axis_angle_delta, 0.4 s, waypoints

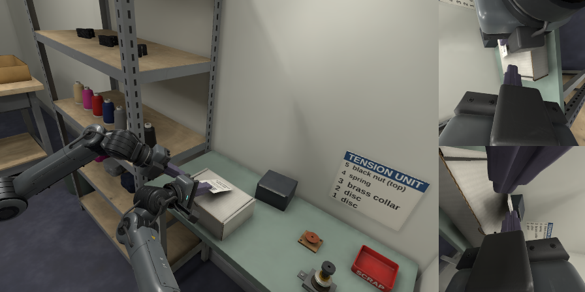R 615 3 920, 95 -1 -32, 32 0 95, 0. L 580 85 940, 68 -44 -59, -49 32 -81, 0. Base. Camera 162 -410 1440, 66 55 -51, 67 -73 9

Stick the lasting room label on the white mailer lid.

right position: -0.7 0.1 -2.5; rotation: 0.03 1.00 0.00 7.9; gripper: 0.0
left position: 7.0 -4.6 -2.0; rotation: 0.00 0.02 -1.00 6.6; gripper: 0.1
